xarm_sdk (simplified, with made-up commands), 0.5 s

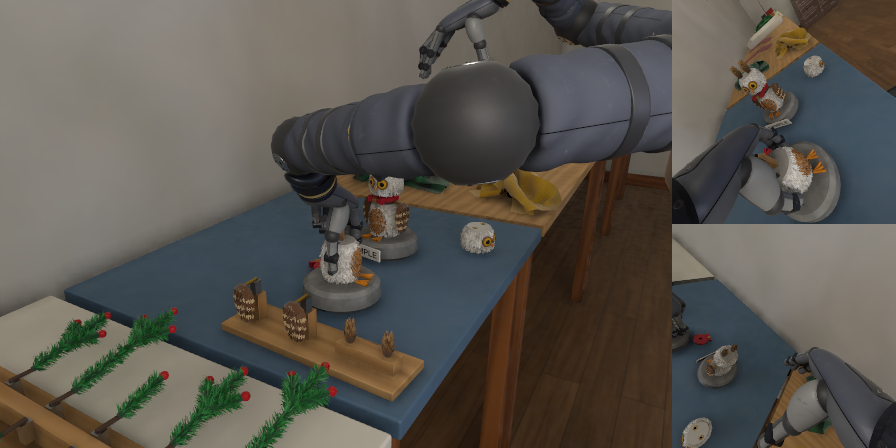R 479 -172 320, 0 0 -100, 100 0 0, 96, tips 15 -12 123, 21 106 124, 4 106 125, -13 107 122, -28 104 102. L 566 153 70, 0 -1 -100, -8 100 -1, 64, tips 15 -7 125, 24 -86 126, 6 -86 126, -10 -41 60, -22 -41 54. Base. Camera 245 855 410, 40 -85 -35, -91 -42 -1
right.set_servo_cartesian([479.3, -171.7, 319.6, -180.0, 0.0, 90.0])
right.set_gripper_position(850)
right.move_thumb(14.9, -12.0, 123.1)
right.move_index(21.1, 105.6, 124.2)
right.move_middle(3.9, 106.3, 125.3)
right.move_ring(-12.6, 106.7, 121.6)
right.move_little(-28.2, 104.4, 102.2)
left.set_servo_cartesian([565.5, 153.4, 70.3, -179.4, -0.3, -175.1])
left.set_gripper_position(567)
left.move_thumb(15.0, -6.7, 124.5)
left.move_index(24.1, -85.5, 125.6)
left.move_middle(6.1, -86.0, 125.8)
left.move_ring(-9.7, -41.4, 59.6)
left.move_little(-22.0, -40.6, 53.9)
base.move(0.0, 0.0, 0.0)

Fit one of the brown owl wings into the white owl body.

right.set_servo_cartesian([479.5, -171.7, 319.5, -180.0, 0.0, 90.0])
left.set_servo_cartesian([565.8, 153.5, 97.5, -179.3, -0.3, -175.1])
left.set_gripper_position(569)
left.move_thumb(14.7, -7.2, 124.5)
left.move_index(24.0, -86.1, 125.6)
left.move_middle(6.0, -86.6, 125.8)
left.move_ring(-9.7, -40.3, 65.2)
left.move_little(-21.6, -40.0, 58.1)
